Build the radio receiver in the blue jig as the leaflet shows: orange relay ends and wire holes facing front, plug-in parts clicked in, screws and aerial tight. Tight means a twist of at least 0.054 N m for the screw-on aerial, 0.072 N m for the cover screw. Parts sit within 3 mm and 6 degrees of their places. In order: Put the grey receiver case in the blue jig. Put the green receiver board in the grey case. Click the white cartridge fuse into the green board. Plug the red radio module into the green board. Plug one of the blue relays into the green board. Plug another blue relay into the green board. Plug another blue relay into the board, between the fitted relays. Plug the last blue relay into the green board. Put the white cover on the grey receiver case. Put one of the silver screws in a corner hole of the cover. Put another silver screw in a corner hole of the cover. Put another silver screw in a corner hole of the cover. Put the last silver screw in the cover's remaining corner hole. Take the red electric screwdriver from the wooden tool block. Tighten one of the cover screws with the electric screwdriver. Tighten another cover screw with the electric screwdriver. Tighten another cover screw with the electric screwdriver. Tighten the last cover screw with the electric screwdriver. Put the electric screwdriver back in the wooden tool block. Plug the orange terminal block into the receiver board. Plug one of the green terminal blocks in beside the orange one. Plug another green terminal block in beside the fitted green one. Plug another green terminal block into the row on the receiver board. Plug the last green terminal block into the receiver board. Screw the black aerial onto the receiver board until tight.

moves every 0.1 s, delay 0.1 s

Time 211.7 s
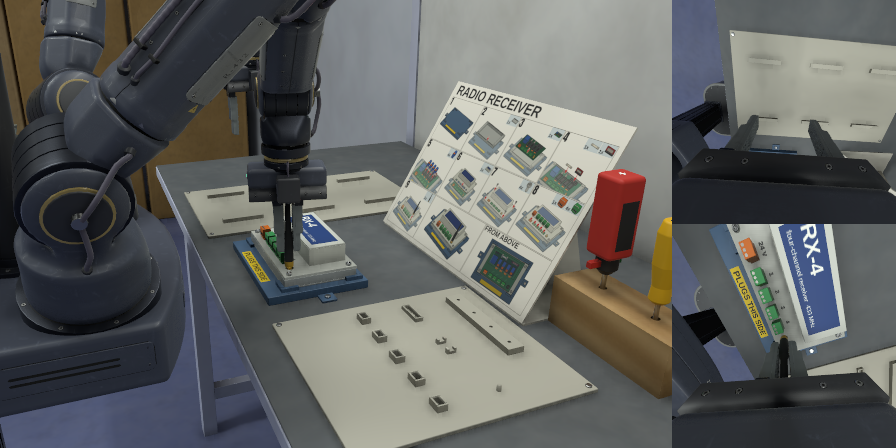C522 R483597463500600500600500494012e491488403 L460574553500600500593500538072e398474529

R499499499500557500500
R499499499500558500500
R499499499500557500500
R499499499500557500500
R499499499500558500500e488493508
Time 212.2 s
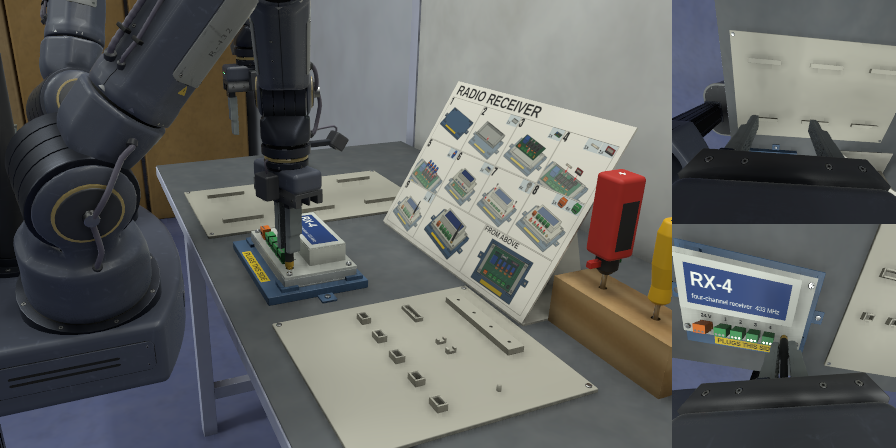C522 R483597463500600500545500411012e484483408 L460574553500600500593500538072e398474529

R500499499500557500500
R500499499500557500500
R499499500500557500500
R499499500500557500500
R499499499500553500510
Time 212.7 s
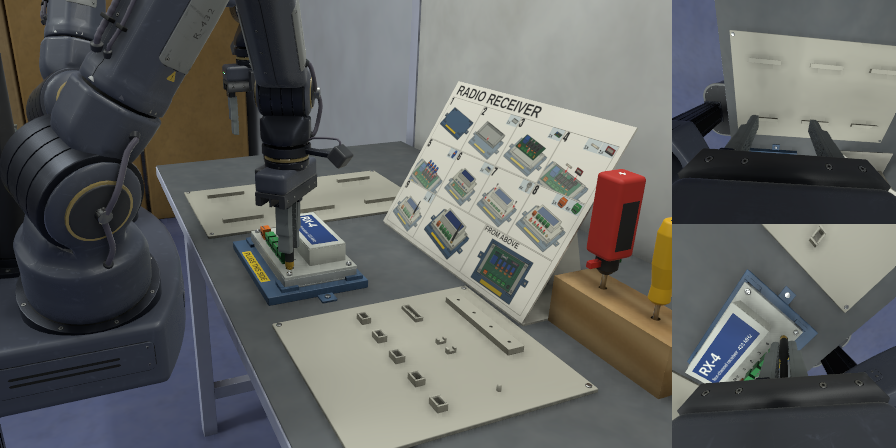C522 R483597463500600500446500416012e477479413 L460574553500600500593500538072e398474529

R500499499500535500500
hold
hold
hold
hold
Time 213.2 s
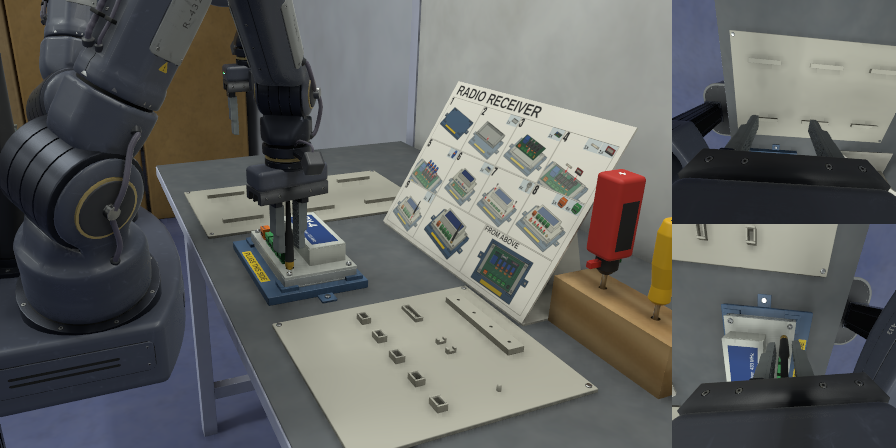C522 R483597463500600500416500445022e474478414 L460574553500600500593500538072e398474529

R499500499500496500500
R499500499500477500500e509504494
R499500499500456500500
R500500499501445500500
R499499499501443500500
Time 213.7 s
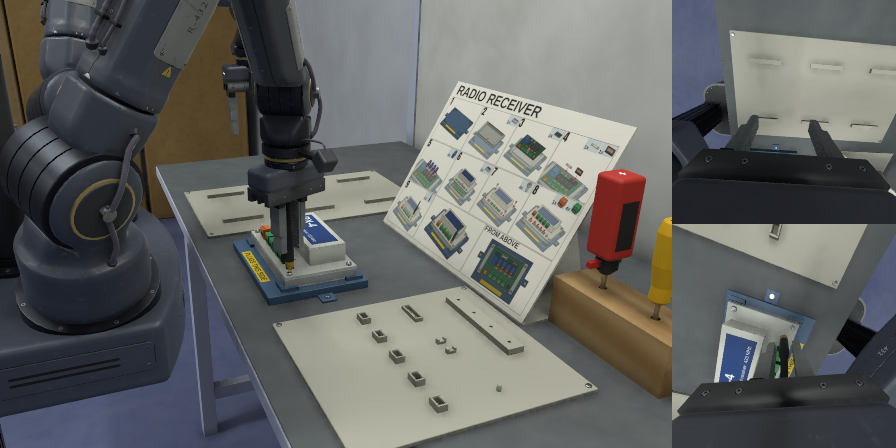C522 R483597463500600499439499421022e477479412 L460574553500600500593500538072e398474529

R499499499500443500500
R499500499500442500500e517510490
R500500499500443500500
R500500499500443500500
R499499499500443500500
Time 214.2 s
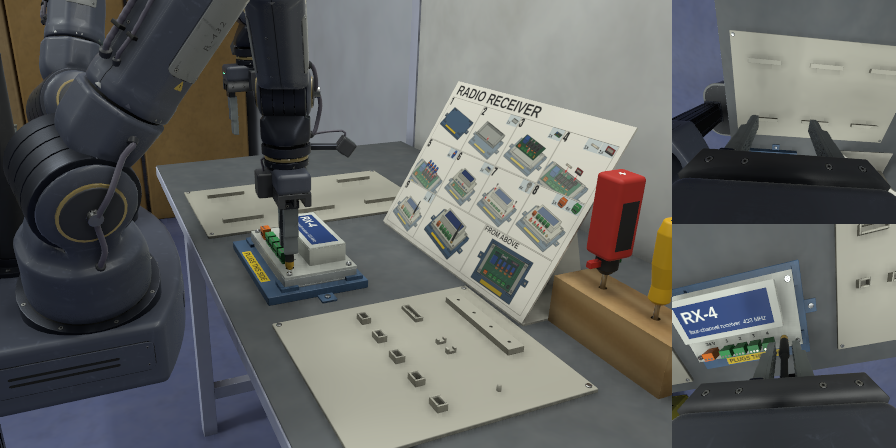C522 R483597463500600500537500407022e485483407 L460574553500600500593500538072e398474529

R499499499500442500500e515512490
R499500499500443500500
R500500499500443500500
R499499500500444500500
R499499499500442500500e514514492
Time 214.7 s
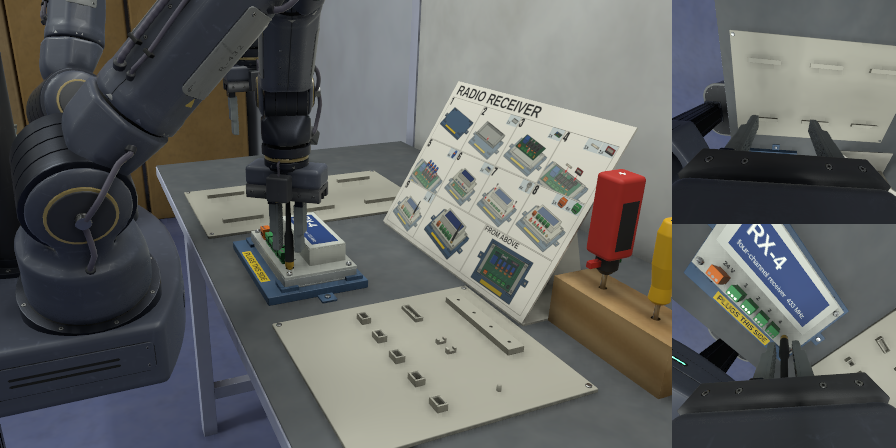C522 R483597463500600500600500496022e493490402 L460574553500600500593500538072e398474529

R500500499500443500500
R500500499500443500500
R499500500501443500500
R499500499501442500500e513516492
R499499499500444500500
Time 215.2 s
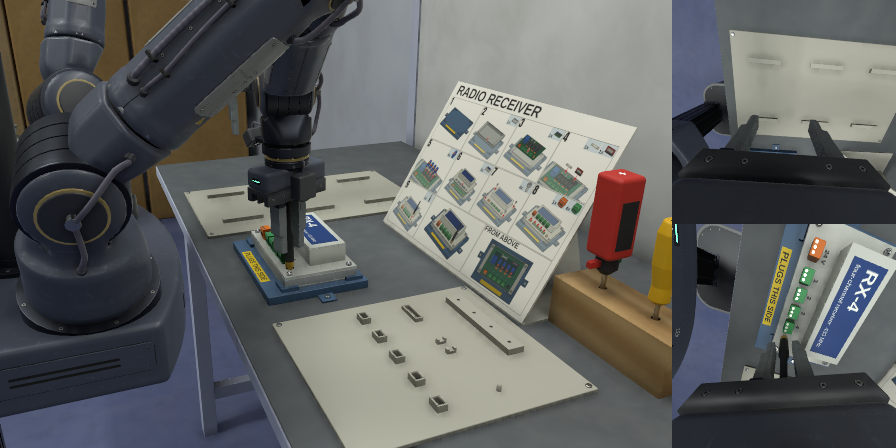C522 R483597463500600500562500579022e499496399 L460574553500600500593500538072e398474529

R499499499500444500500
R499500500500443500500e512517495
R499500499500442500500
R500500499500443500500
R500499499501443500500e510518494
